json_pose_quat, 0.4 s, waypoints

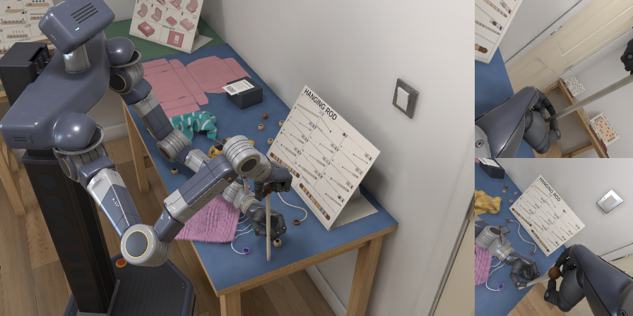R 556 -205 1046, 0 0 -100, 67 74 0, 9, tips 18 29 106, 18 63 108, 6 43 69, -10 40 62, -21 40 56. L 557 -212 889, -2 -100 5, -100 2 7, 0, tips 16 -35 106, 19 -54 108, 6 -45 63, -10 -43 56, -22 -42 51. Base. Camera 560 -1169 1953, -7 77 -63, 100 7 -2
{"right": {"position": [0.556, -0.205, 1.046], "rotation": [0.001, 0.357, 0.934, -0.002], "gripper": 0.009, "thumb": [0.018, 0.029, 0.106], "index": [0.018, 0.063, 0.108], "middle": [0.006, 0.043, 0.069], "ring": [-0.010, 0.040, 0.062], "little": [-0.021, 0.040, 0.056]}, "left": {"position": [0.557, -0.212, 0.889], "rotation": [0.533, 0.499, -0.475, 0.491], "gripper": 0.000, "thumb": [0.016, -0.035, 0.106], "index": [0.019, -0.054, 0.108], "middle": [0.006, -0.045, 0.063], "ring": [-0.010, -0.043, 0.056], "little": [-0.022, -0.042, 0.051]}, "base": [0.000, 0.000, 0.000]}

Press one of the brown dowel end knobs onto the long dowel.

{"right": {"position": [0.556, -0.205, 1.050], "gripper": 0.006, "thumb": [0.018, 0.030, 0.105], "index": [0.018, 0.060, 0.107], "little": [-0.020, 0.040, 0.055]}, "left": {"position": [0.558, -0.212, 0.886], "rotation": [0.533, 0.501, -0.475, 0.490], "thumb": [0.016, -0.047, 0.101], "index": [0.023, -0.039, 0.095], "middle": [0.006, -0.045, 0.064], "little": [-0.021, -0.041, 0.051]}}
